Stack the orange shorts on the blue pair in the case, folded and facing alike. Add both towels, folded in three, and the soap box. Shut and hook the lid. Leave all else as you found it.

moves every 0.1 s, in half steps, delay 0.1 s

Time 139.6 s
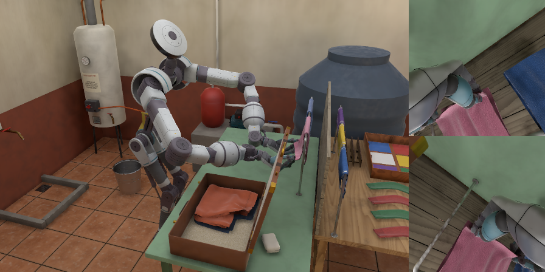C525 R615725656586453480546588489000t516555651i530556653m506564654e461696625 L630727700582453468456412517000t521455653i530439654m505441654e565664809

hold
hold
hold
hold
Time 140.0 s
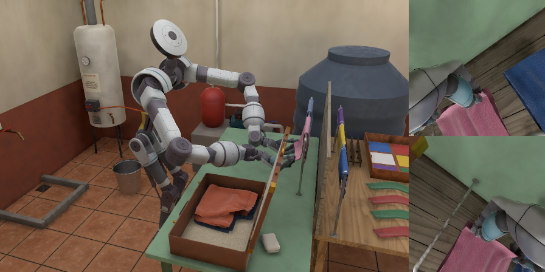C525 R615725656586453480546588489000t516555651i530556653m506564654e461696625 L630727700582453468456412517000t521455653i530439654m505441654e565664809

hold
hold
R498500501 L498500501
R490496503501500502500 L490496503501500502500
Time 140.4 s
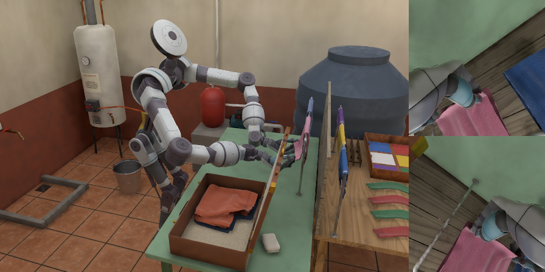C525 R615725657586453480546588489000t516555651i530556653m506564654e461696625 L630727700582453468456412517000t521455653i530439654m505441654e565664809

R479492507 L479488507
R465482511502500504500 L465478511502502504500
R455476514501500506500 L453474518503502505500
R450466517501500506500 L447466519503502505500e508464528
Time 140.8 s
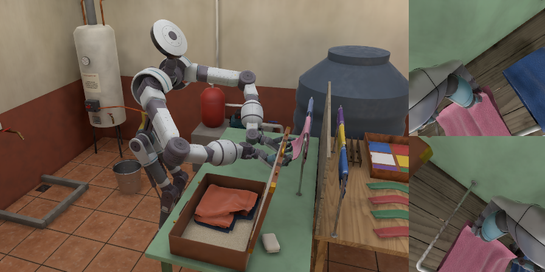C525 R609723658587455479544589490000t516555651i530556653m506564654e458694623 L625724702583455467459410517000t521455653i530439654m505441654e566662811

R448464518501500506500 L444460518503502505500e507460526
R450462517502500508500 L447456516502502508500e505460527
R453458513502500508500t506510496i500498498m500496498 L452454516502502508500e503460528
R457454513501500506500t505506497i500501499m500498499 L458452515504502507500
